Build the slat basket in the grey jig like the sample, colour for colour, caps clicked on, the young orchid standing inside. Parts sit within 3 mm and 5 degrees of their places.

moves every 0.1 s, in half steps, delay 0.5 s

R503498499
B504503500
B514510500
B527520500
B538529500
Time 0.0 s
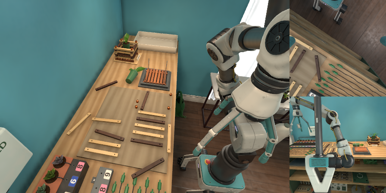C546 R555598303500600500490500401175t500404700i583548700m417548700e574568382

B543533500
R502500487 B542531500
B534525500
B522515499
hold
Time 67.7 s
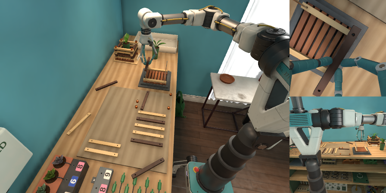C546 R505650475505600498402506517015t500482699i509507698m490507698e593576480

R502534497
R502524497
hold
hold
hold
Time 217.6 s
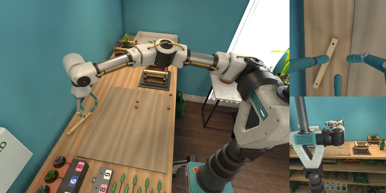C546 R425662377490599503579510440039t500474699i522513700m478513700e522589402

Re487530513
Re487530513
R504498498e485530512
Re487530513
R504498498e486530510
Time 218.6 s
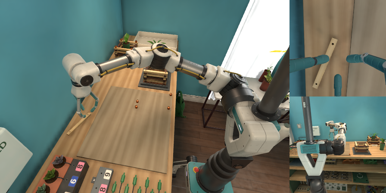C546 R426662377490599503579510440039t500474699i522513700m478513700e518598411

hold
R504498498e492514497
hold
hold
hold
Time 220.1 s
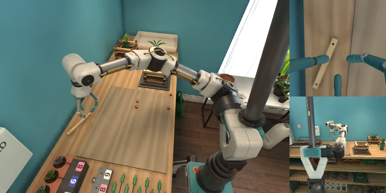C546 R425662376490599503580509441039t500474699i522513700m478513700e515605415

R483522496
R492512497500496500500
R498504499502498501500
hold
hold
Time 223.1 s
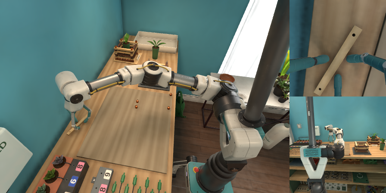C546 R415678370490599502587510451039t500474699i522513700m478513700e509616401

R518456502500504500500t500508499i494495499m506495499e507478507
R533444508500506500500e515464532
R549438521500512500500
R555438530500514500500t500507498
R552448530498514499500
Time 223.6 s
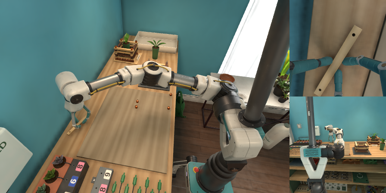C546 R415679370490599502587510451019t500482699i513508698m488509698e509616401

R541462525498512499500
R524480514
hold
R507494497
hold
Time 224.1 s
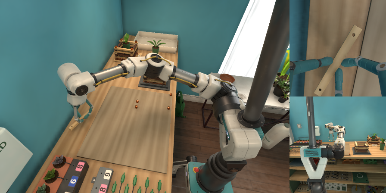C546 R420670372490599503584510447015t500483700i510508699m490508699e512608409

hold
hold
R501498498
hold
R501500498
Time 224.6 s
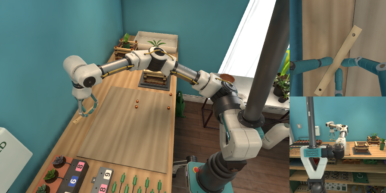C546 R426664376490599503581509442015t500483700i510508699m490508699e515605416

hold
Re499498490
Re502494487
R504498498
Re501494484
Re503492485
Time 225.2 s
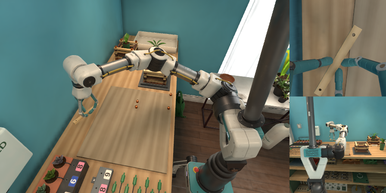C546 R426664376490600503581509442015t500483700i510508699m490508699e515605416

Re504484479
R504498498e504486479
Ri497495498m502495498e506486477
Re506486477
Re507484476
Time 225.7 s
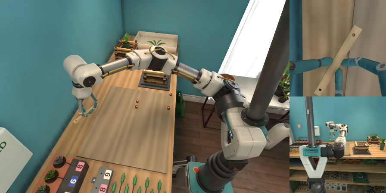C546 R426664376490600503581509442015t500483700i510508699m490508699e516604415

Re506482473
Re507482471
Re508482470
Re508482470
R504500498e507482468
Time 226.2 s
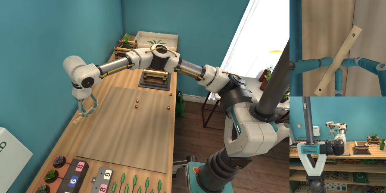C546 R426664376491600503581509442015t500483700i510508698m490508698e518599412

Re507482468
Re508482467
Re506482466
Re506482466
R504496498e506484466
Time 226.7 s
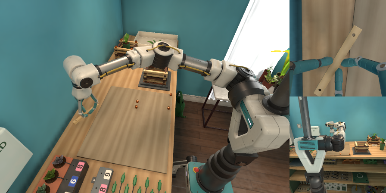C546 R426664376491600503581509442015t500483700i510508698m490508698e520594407

Re506484466
Re506486466
Re505488465
Re505490465
Re505490465
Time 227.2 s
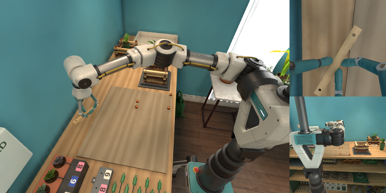C546 R426664376491600503581509442015t500483700i510508698m490508698e522589402

Re505492465
Re503494466
R504494498e504496469
Re503498471
R506494499e503498473
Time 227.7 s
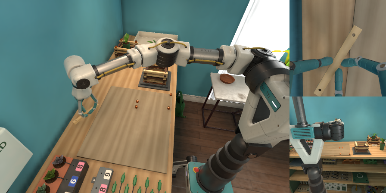C546 R426664376491600502581509442015t500483700i510508698m490508698e523585396

Re503500478
hold
hold
hold
hold
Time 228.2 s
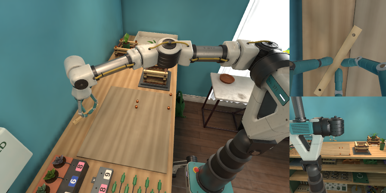C546 R426664376491600502581509442015t500483700i510508698m490508698e524583391

hold
R517486507502504501500
R529478517502508501500
R546466536502514501500
R560460547500516500500
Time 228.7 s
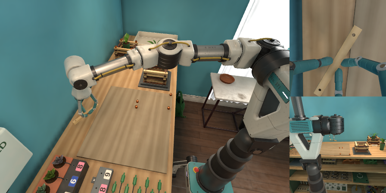C546 R426664376491600503581509442015t500483700i510508698m490508698e524582389

R575454560498522499500
R587452571498524499500
R594452582498528499500
R596456586499528497500e562454623
R595460588499530497500e565456611
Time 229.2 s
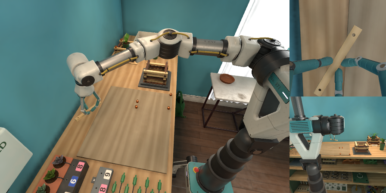C546 R430661380490599504578511438015t500483700i510508698m490508698e525578401

R594462590499528497500e570462604
R593464591499528497500e573474600
R592466593499528497500e578482596
R592468593499530497500e582482589
R593470594499530497500
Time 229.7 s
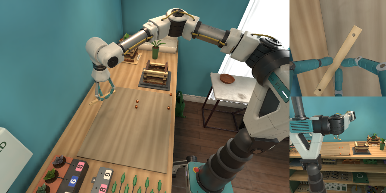C546 R446653395490599505566510426015t500483700i510508698m490508698e535567431

R593472594498530499500
R592474596498528499500
R591476597499528497500
R590476596499528497500e596506565
R590480596499530497500e600508560
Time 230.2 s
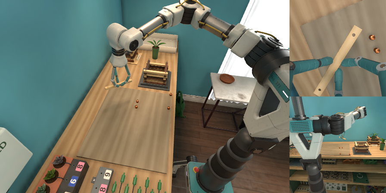C546 R467645416493600506547509412015t500483700i510508698m490508698e552560453

R591480597498530499500
R593484598499530497500
R591484597499528497500
R590486599501528498500
R590490599500528500500
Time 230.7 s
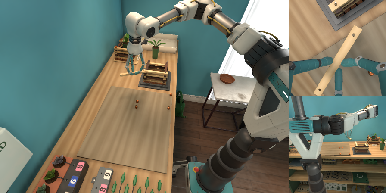C546 R487640437494600507528508404015t500483700i510508698m490508698e572560469

R590492599500530500500
R588496598500530500500
R580502590501526498500
R570506576501522498500
R555510558499518497500
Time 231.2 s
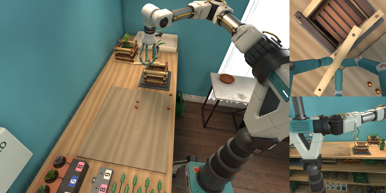C546 R506638458496600507507507400015t500483700i510508698m490508698e594565480

R540512544500514500500
R525514527
R515514513501504498500
R508508503501502498500
hold
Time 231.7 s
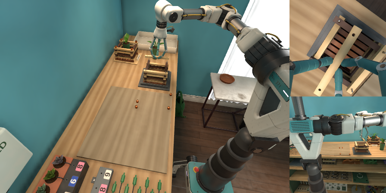C546 R523638478498600506488506401015t500483700i510508698m490508698e614574484

hold
hold
hold
hold
R499496497
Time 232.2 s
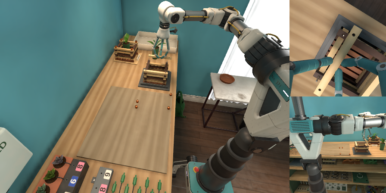C546 R527641483499600506483506402015t500483700i510508698m490508698e620577485

hold
R499496497
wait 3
R493508510506500502500
R487520520512500501500
R487526520512500501500
R493522510
R499514502
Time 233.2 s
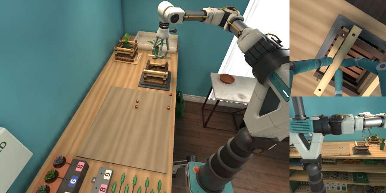C546 R527641483499600507483506402015t500483700i510508698m490508698e620577485

R504510498
R504510498
R502508497
R502508497
R502506497
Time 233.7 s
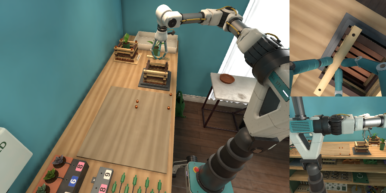C546 R525645486499599512483512402015t500483700i510508698m490508698e618577485

hold
R501500498
hold
hold
R502506497
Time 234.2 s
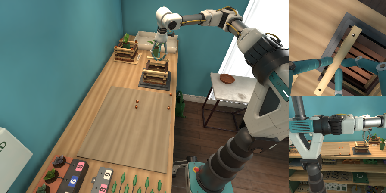C546 R525648486498599512483512402015t500483700i510508698m490508698e618578485

R502514497
R502520497
R501518498
R501510498
hold
hold
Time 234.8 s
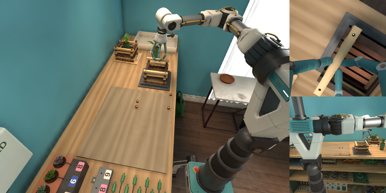C546 R525649486498599512483512402015t500483700i510508698m490508698e618578485

hold
R502500497t500506498i498497499m502497499
Rt500502499i502499500m498499500
Rt500497500i507502501m493502501
R502496497t500496500i508503501m492503501
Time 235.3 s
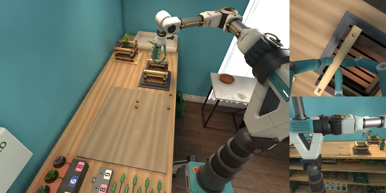C546 R525652486498599512483512402015t500483700i510508698m490508698e618578485

R502484497t500496500i508503501m492503501
R502468494t500498500i504501501m496501501
R495450479i501500500m499500500
R483442460
R470446427498500499500e457470495
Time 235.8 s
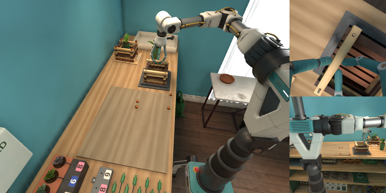C546 R525653486498599512483512402022t500481700i514509699m486509699e618578485

R455460398496500499500e439460490
R449478379494500498500
R446492372494500498500
R446504372494500498500
R445514369493500500500
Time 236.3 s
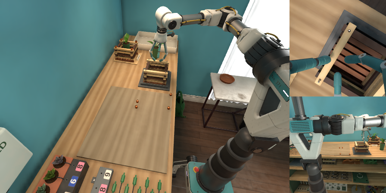C546 R523645483498599512482512402031t500478700i519511699m481511699e617577485

R446522372e415470472
R446528372493500500500
R447536375493500500500
R447542378493500500500
R449552382493500500500
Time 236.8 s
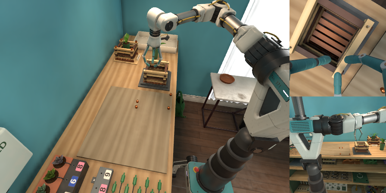C546 R513642461499600509483509402030t500478700i519511699m481511699e601569482

R450556387494500501500e415508455
R458560402494500501500e424512456
R467562420494500501500e437514460
R479558445
R488550463
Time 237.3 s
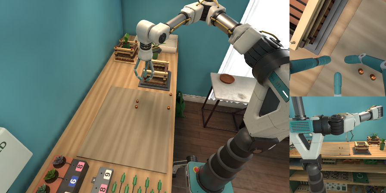C546 R500650432500600504483504402030t500478700i519511699m481511699e581564475

R493536481
R498524489
R501512496499500502500
hold
hold
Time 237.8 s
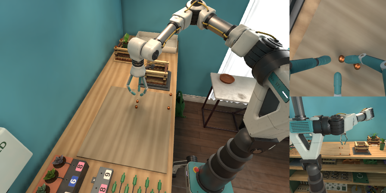C546 R492663414500600501482501402030t500478700i519511699m481511699e564565465

R502498497
hold
hold
hold
R503510495
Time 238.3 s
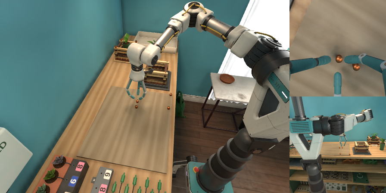C546 R491668412500600500482500402030t500478700i519511699m481511699e562568464

R503522495
R503534495
R502534497
R502528497500500500500
R502518497
R502510497
hold
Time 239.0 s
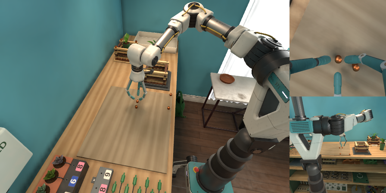C546 R491669412500600500482500402030t500478700i519511699m481511699e562569464

hold
hold
R501498498t500503500i498499500m502499500
R501500498t500506500i493496500m507496500
Ri492495500m508495500
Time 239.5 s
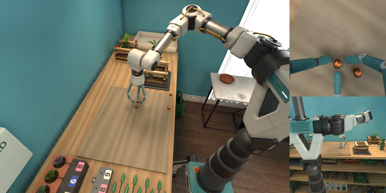C546 R491675411500600500482500402030t500478700i519511699m481511699e561572463

Rt500506500i496498500m504498500
R501488498t500502500
R503476499t500506498i494497498m506497498
R505452503t500509497i489493496m511493496
R512432511e523468513
R523412530
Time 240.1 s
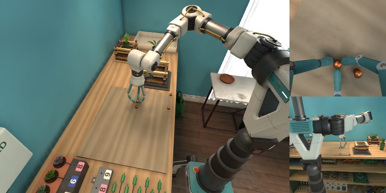C546 R491676412500600500482500402018t500483700i513507699m487507699e560572463

R538402552
R550402572
R561410584
R566424595e601496554
R570434600e606502550
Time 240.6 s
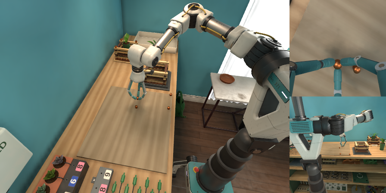C546 R492668413500600500482500402011t500488699i510506699m490506699e562569464

R572442604
R574450605
R573454607
R575460608
R578466610
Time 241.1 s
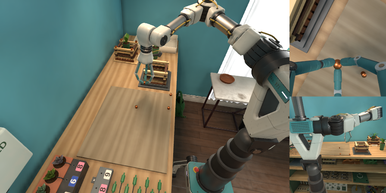C546 R503650429499600500482500402011t500488699i510506699m490506699e580565474

R577472612
R577478612
R575484611
R570492600
R560500586
